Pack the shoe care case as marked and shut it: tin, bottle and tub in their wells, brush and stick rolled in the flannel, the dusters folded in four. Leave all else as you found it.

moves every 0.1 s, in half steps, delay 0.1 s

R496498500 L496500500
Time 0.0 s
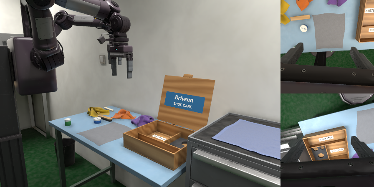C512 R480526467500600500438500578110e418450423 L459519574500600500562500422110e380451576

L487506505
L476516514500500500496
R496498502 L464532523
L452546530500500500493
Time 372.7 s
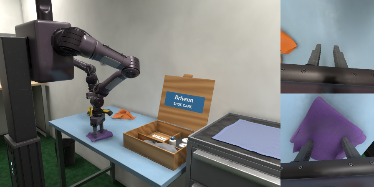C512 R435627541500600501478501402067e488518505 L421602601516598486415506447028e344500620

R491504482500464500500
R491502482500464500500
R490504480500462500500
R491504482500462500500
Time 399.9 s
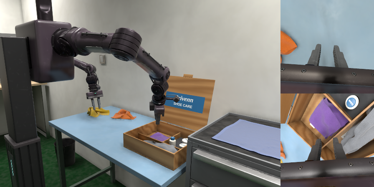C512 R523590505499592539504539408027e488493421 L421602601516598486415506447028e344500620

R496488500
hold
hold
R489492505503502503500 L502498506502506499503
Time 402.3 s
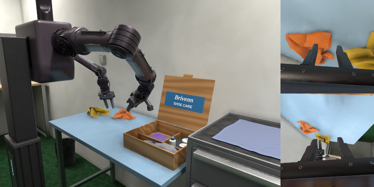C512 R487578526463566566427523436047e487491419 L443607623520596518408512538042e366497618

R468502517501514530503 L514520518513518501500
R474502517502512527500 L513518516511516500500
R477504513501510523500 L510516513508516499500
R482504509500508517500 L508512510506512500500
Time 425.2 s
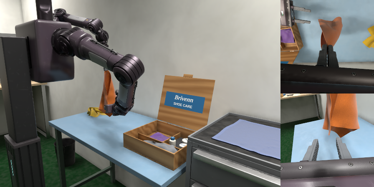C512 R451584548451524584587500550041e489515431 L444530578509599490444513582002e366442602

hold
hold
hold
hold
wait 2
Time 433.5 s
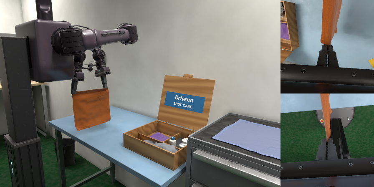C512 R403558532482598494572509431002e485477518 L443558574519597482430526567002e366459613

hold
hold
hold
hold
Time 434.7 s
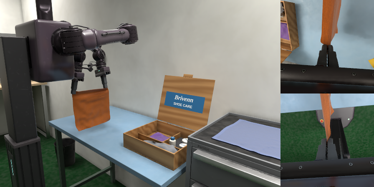C512 R403558532482598494572509431002e485477518 L443558574519597482430526567002e366459613

hold
hold
hold
hold
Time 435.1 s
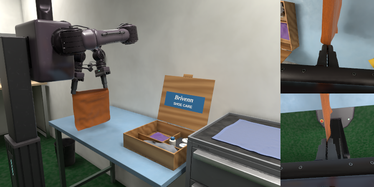C512 R403558532482598494572509431002e485477518 L443558574519597482430526567002e366459613

hold
hold
R500506494499502503500 L500508496503500501500
R499516492499504507500 L503520490503500503500
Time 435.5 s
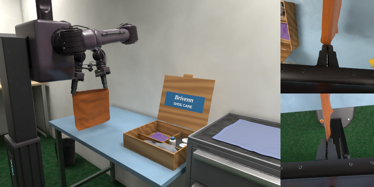C512 R403558532482598494572509431002e485477518 L443558574519597482430526567002e366459613

R501526487498504512500 L505530485505500507500
R506530483500502515500 L508538482507500508500
R513534478500502517500 L514540477509500507500
R519534473500504517500 L519538473510500509500
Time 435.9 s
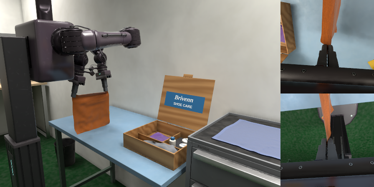C512 R403564530474596493569514429002e490483512 L444564572515598486429520567002e374462611

R524530469503504512500 L525532471509500507500
R527526465505502507500 L528526467506500504500
R529524465504502505500 L530522466506500504500e557512464
R530522466504502505500 L530522468504500505500e557512460
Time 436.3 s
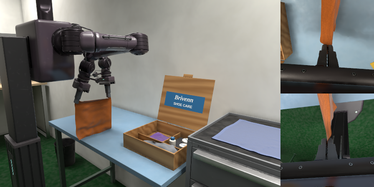C512 R410571522465593496566522428002e500491493 L450573565508599492428512568002e391466603

R530522466 L532522468503500503500
R531524466 L532522468
R531524464e512500435 L530524468
R529524465 L530524468
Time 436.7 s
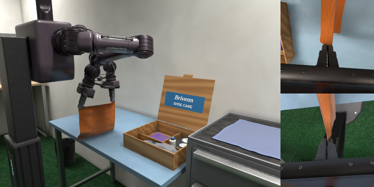C512 R418577515463593498565525428002e504493477 L458578557506600494428508569002e401470595

R528524467 L530524468
R528526467 L530524468
R530530466497500499500 L530528468498500496500
R530532466494498496500 L529530471495500493500
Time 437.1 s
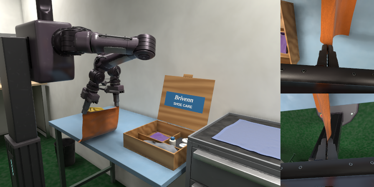C512 R425583508463593498565524428002e504494463 L465584550506600493428509569002e408476589

R527534470493498494500 L528532473494500491500
R524534473493498494500 L526534474494500491500
R523532476493498494500 L523532478495500493500
R519528477495498493500 L520528481496500495500
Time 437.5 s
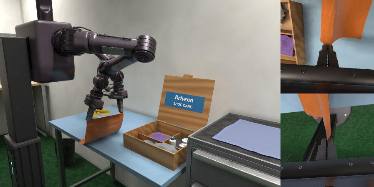C512 R432590501467594494567519428002e504496459 L472592544511599489428516568002e411484585

R512522482496498495500 L513520484498500494500
R506516489497498497500 L507514491498500494500
R502508495 L501506497
hold
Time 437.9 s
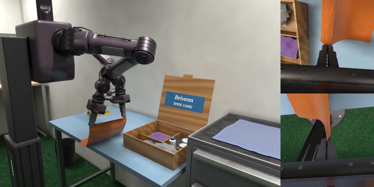C512 R435595498470595491568515429002e503497458 L475597540514598487429519568002e412487584

hold
L498498501
hold
R494500500 L496500502
R490504506497498497500 L491502506498500496500
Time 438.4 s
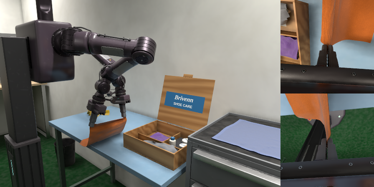C512 R435595498470595491568515428002e503497458 L475596541514598487429519568002e412487584

R486508512493498494500 L485504510495498493500
R481510516491496493500e501510577 L479508517493498492500
R478514520488496492500e495512593 L478512520491500489500
R479518522487496490500 L475514519489500489500
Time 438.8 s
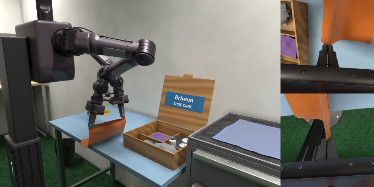C512 R432597501474595485570508430002e503500475 L472598543519597483430525566002e407488592

R478520520487494488500 L475514519488500487500
R476520521488494487500 L477516518488500487500
R476522521488496487500 L475518519489500489500
R477522518489496489500 L477520518491500489500
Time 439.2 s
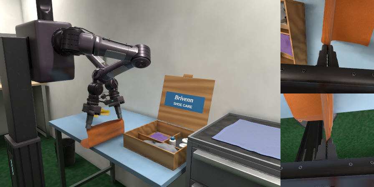C512 R427602506483595475573495432002e497506495 L468602548527593475432537564002e399492601

R477524518492496490500 L477524518491500489500
R477524518492496490500 L477526518489500489500e451540533
R479524517492496490500 L479524517489500489500e449548529
R479526517492496490500 L479524517491500489500e453540523
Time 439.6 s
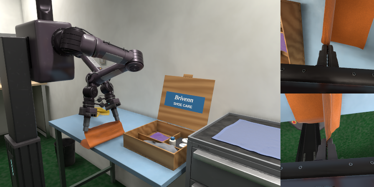C512 R423607509490594469574486435002e490510506 L463607551533589469435546561002e392497606

R481526516489496489500e449506562 L481526516491500489500e454540519
R481526516489494489500e442500565 L480526515489500489500e453542517
R481526516491494489500e443504556 L481524516488500487500e457536511
R480526515491496489500e440504550 L481524516488500487500e463530509
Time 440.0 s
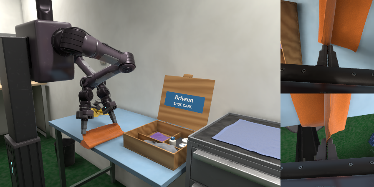C512 R419614514500592460575474440002e476514521 L459614556541582461440557557002e378508611

R483526516489496489500e435504548 L481526516489500489500
R483526516489496489500e435512537 L482526514489500489500
R484526513491496489500 L484526513488500487500e461540499
R487524510492496490500 L487524512491498489500e462542496
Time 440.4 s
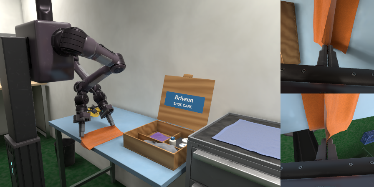C512 R415620518509588453574463445002e461516530 L455620560548575454446566551002e370515612

R488518507493496492500 L489520509492498490500e476530495
R491514506495496493500 L493514505495500493500e490518496
R497510503e477516503 L494510502497500497500
R500504500499500498500e494512496
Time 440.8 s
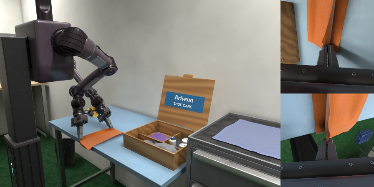C512 R412624520515585449574456449002e454519532 L452624562553569451450572548002e367519611

hold
R498498496
hold
hold
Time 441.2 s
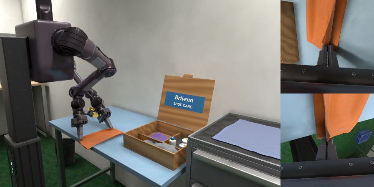C512 R412624520516584449573455449002e453521531 L452624562553569450450573547002e366519611

hold
R502500495 L503500497
L505500496
R503500497
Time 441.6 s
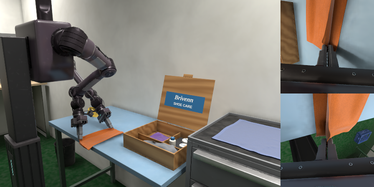C512 R412624520516584449573455449002e453521531 L453624562553569450450573547002e367520611

R501500497 L501498497
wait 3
R501498497500500500518 L501498497500500500518
R502498495 L500496496
R504496494 L502494495
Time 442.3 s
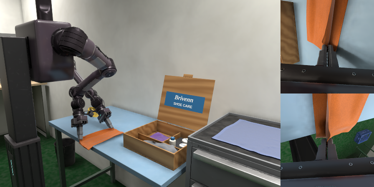C512 R413624520516584449573455449002e453521531 L453624562553569450450573547002e367520611

R506496493 L502492495
R505496496 L502492495
R503496497 L502494495
hold
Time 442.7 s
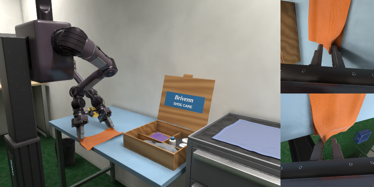C512 R414624519516584449573455449020e455520531 L453623561553569450450573547020e367519611

hold
hold
R495484504503500503500 L489492509
R490470508507502506505 L476486521
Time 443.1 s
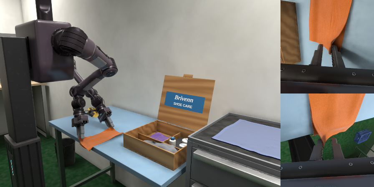C512 R413622519515585450574456448020e456519531 L452622562553569450450573547020e366518612

R492462507511506506500e535464501 L467480531503498503500
R494460502517512506512e547452498 L463476537504496509497
R500460494522518506500e560458484 L465474540504492516497
R505462485524522505513 L468472539506490519500
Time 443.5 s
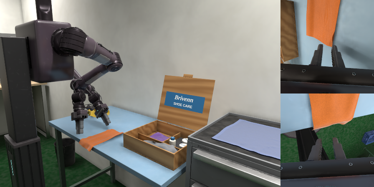C512 R412613521507591460570467437032e466511530 L445617570550573454443568546020e359511616

R508470482526524505500 L472472537506490521500
R509478479525524503504 L473476539506488521500
R507488480525522503500 L475480538506486521500
R510496481526522505504 L472482537506484519496
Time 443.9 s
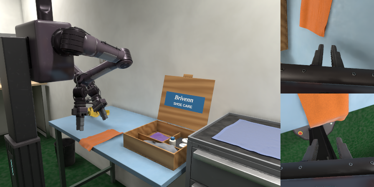C512 R414608517499598478558483420042e479507521 L439612579542582462429556543017e355503619

R514500477524524505500 L472482537507482517500
R517502472524524505503 L473484535507482517500
R518502469526524505500 L475484534507480517500e495474504
R521502468526524505504e553508407 L477486533507480517497e496476502
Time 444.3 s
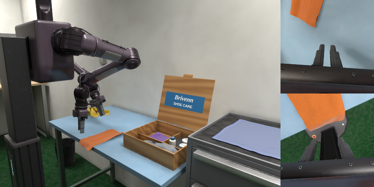C512 R417609512492600498542501409049e490508508 L433608588536589472417544534013e351498620

R520504468524524505500e553516381 L475488534507480517500
R518504469524522505503e545512365 L476488536507480517500
R513504473523520504500e535504367 L477490533506482515500
R509504479521520504500e521496381 L478494531505484513500
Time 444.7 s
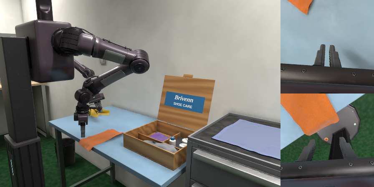C512 R421609506490598515528517405056e499510487 L428606595529594480409533524009e350495620

R502504484520520507503e506502377 L477496533505482513500
R499506487521520509500e489516360 L474498537505480513503
R501512487522522511500e476520372 L472498542506478510497
R500522485522522513500e471520408 L468500550508474510500
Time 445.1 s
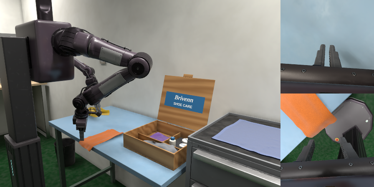C512 R422611502489595530511531406059e500512459 L423606603522597487404524511009e348493620

R494532485524522516504e473522438 L466502555508472510490
R491538489523522519500e473524455 L465502557507472512500e487506499
R491538489523522519500e475526465 L467504557507472512500e484514498
R492534490522522517500e475528471 L469504551506470510500
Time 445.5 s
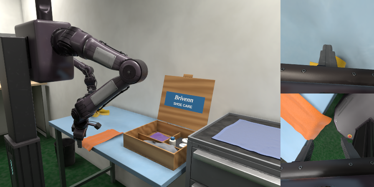C512 R422618499484587547490546412063e494517443 L415606616516599497402516491000e345493620

R493530492522520513504e471534477 L472504542506474509500
R493524499522518500500e465544484 L479502534507482506500
R495518504520518485500e457558489 L482504531506486504500
R496514510520518479500e447564491 L485506528503490503500
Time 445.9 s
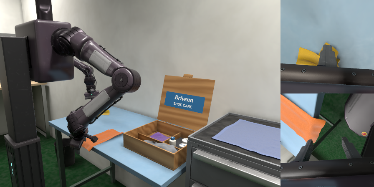C512 R421624498489577563475559423067e487525437 L410607625510599504404511474000e343494620

R493514516519516477500e439564492 L486508523503492501500
R493512520518518475500e431564494 L487508522503492501500
R496510521518518475503e428558493 L489508520503492501500
R496506523516516481500e432546493 L493506514503494501500
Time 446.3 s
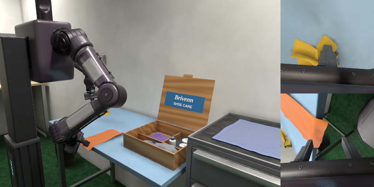C512 R420628502513565574478575438067e469543435 L407609631508599507406510467000e342495620

R496504521513512484500e441534494 L496506506503494501500
R498502516510508487500e455524495 L499504503
R499500509507506491500e469514498 L499502503500498500500
hold
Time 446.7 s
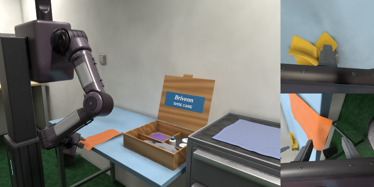C512 R419628506525557578482582445067e459548434 L406611633508599508407510464000e343495620

hold
R500500500
hold
hold
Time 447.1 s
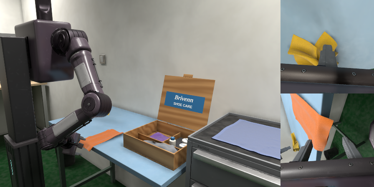C512 R419628507526557578482582446070e459548434 L406611633508599508407510464000e343495620

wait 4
R498500501
hold
R499500498
hold
R499500498500500500503
R501502502
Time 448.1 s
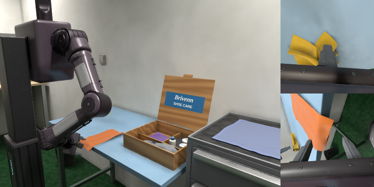C512 R419628507526557578482582446070e458548434 L406611633508599508407510464000e343495620

R502504506500500500505e497500497
R505506511e495500493
R506508515500502500509e495502498
R508510519e497502503
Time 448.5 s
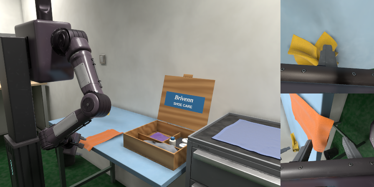C512 R420629508526557578482582445075e458548433 L406611633508599508407510464000e343495620

R508508520
R509506522
R510502524
R512500523
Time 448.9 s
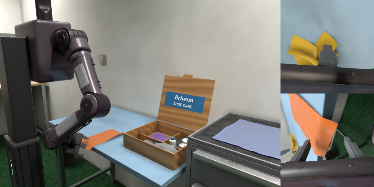C512 R422631513526557578482582446079e457549435 L406611633508599508407510464000e343495620

R511500521500500500495
R508498520
R507494517500500500474
R502486504
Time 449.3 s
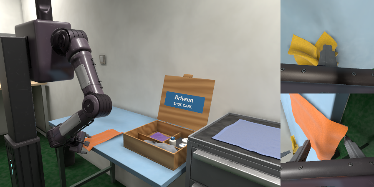C512 R424631519526557577482582446079e459550437 L406611633508599507407510464000e343495620

R495482489500500500460
R493482483500500500460
R492482486500500500460
R493486488500500500471
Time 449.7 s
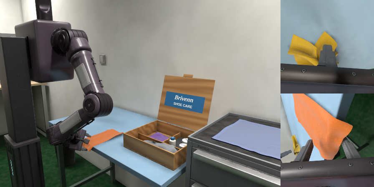C512 R424628518526558577482582445060e460548435 L406611633508599508407510464000e343495620

R496490491
hold
hold
hold
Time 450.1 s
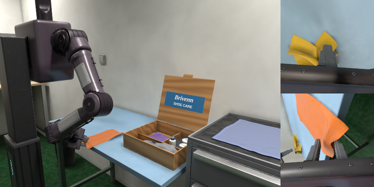C512 R423626517526558577482582445031e460548434 L406611633508599508407510464000e343495620

hold
R497496499502500499469
R497494497
R497500493
R499506492
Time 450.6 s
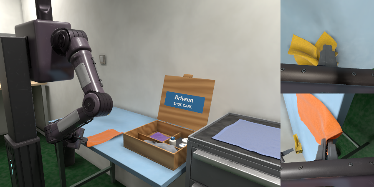C512 R422625516526557578482582446003e459548434 L406611633508599508407510464000e343495620

R499508492
R498506494
R498506494500498500500
hold
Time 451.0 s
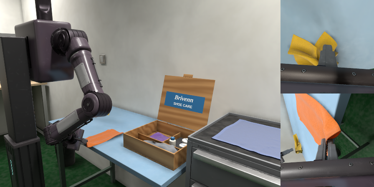C512 R422626515527556578482583447003e459548434 L406611633508599508407510464000e343495620

hold
hold
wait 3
R501494497494500502500
R501482497493500505500
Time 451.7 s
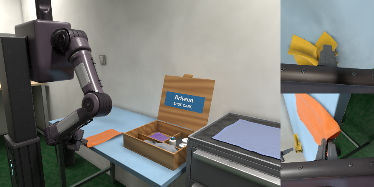C512 R422626515526557578482582446003e460547433 L406611633508599507407510464000e343495620

R504470500490500508500e531482496
R507460506489500509500
R510456509486500512500
R511456511484500515500
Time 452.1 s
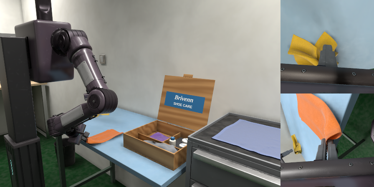C512 R424618516521566572476575438003e467542432 L406611633508599508407510464000e343495620

R514458514484500515500
R514462514484500515500
R511470511489500511500
R507482508494500507500
